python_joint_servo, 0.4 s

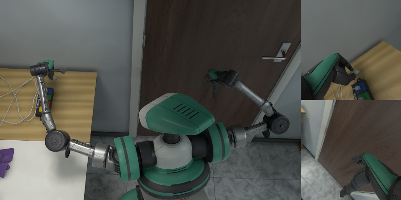R joints 142 90 -69 136 -80 100 -133, 397 -280 980, -1 1 -100, 100 0 -1, 96, tips 15 -12 123, 21 106 124, 4 106 125, -13 107 122, -28 104 102. L joints 109 66 -58 69 86 -78 -13, 663 468 913, 2 0 -100, -97 23 -2, 1, tips 15 -36 124, 16 -59 125, 6 -45 66, -10 -42 59, -21 -41 53. Torso joints 74. Base. Camera -551 363 2500, 51 -18 -84, -24 -97 6
right.servo_j([2.471, 1.568, -1.200, 2.377, -1.389, 1.737, -2.316])
right.gripper.move(0.096)
right.move_thumb(0.015, -0.012, 0.123)
right.move_index(0.021, 0.106, 0.124)
right.move_middle(0.004, 0.106, 0.125)
right.move_ring(-0.013, 0.107, 0.122)
right.move_little(-0.028, 0.104, 0.102)
left.servo_j([1.903, 1.145, -1.021, 1.199, 1.497, -1.367, -0.224])
left.gripper.move(0.001)
left.move_thumb(0.015, -0.036, 0.124)
left.move_index(0.016, -0.059, 0.125)
left.move_middle(0.006, -0.045, 0.066)
left.move_ring(-0.010, -0.042, 0.059)
left.move_little(-0.021, -0.041, 0.053)
torso.move(0.074)
base.move(0.000, 0.000, 0.000)

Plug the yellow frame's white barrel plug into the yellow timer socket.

right.servo_j([2.471, 1.569, -1.200, 2.376, -1.388, 1.737, -2.317])
left.servo_j([1.852, 1.501, -1.028, 1.721, 1.263, -1.289, -0.219])
left.gripper.move(0.000)
left.move_thumb(0.016, -0.047, 0.120)
left.move_index(0.018, -0.048, 0.121)
left.move_middle(0.006, -0.044, 0.063)
left.move_ring(-0.011, -0.043, 0.056)
left.move_little(-0.021, -0.042, 0.052)
